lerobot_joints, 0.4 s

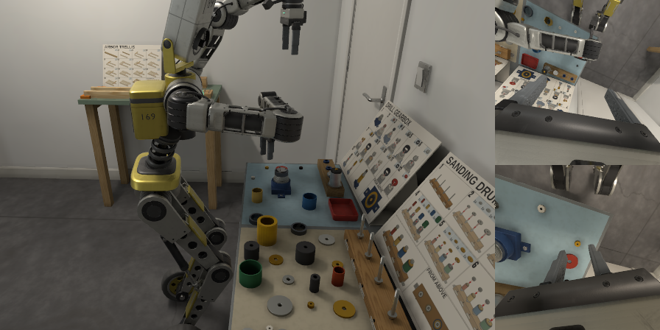R joints 84 19 -91 112 84 -89 74, 341 -12 62, 0 0 -100, -33 95 0, 41. L joints 151 -17 -138 37 -9 110 -139, 401 -47 452, 0 0 -100, 0 100 0, 110. Torso joints 371. Base. Camera 83 -1243 613, 13 89 -43, 99 -15 0
{"right_j1.pos": 84.5, "right_j2.pos": 19.1, "right_j3.pos": -91.0, "right_j4.pos": 112.0, "right_j5.pos": 84.1, "right_j6.pos": -89.2, "right_j7.pos": 73.9, "right_grip.pos": 38, "left_j1.pos": 150.7, "left_j2.pos": -16.7, "left_j3.pos": -138.0, "left_j4.pos": 37.0, "left_j5.pos": -8.6, "left_j6.pos": 110.2, "left_j7.pos": -138.9, "left_grip.pos": 100, "t1.pos": 370.8, "forward.pos": 0.0, "left.pos": 0.0, "turn_left.pos": 0.0}

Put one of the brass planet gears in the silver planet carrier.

{"right_j1.pos": 82.2, "right_j2.pos": 19.1, "right_j3.pos": -92.9, "right_j4.pos": 111.3, "right_j5.pos": 81.2, "right_j6.pos": -87.5, "right_j7.pos": 73.4, "right_grip.pos": 20, "left_j1.pos": 150.7, "left_j2.pos": -16.7, "left_j3.pos": -138.0, "left_j4.pos": 37.0, "left_j5.pos": -8.6, "left_j6.pos": 110.2, "left_j7.pos": -138.9, "left_grip.pos": 100, "t1.pos": 370.8, "forward.pos": 0.1, "left.pos": 0.0, "turn_left.pos": 0.0}
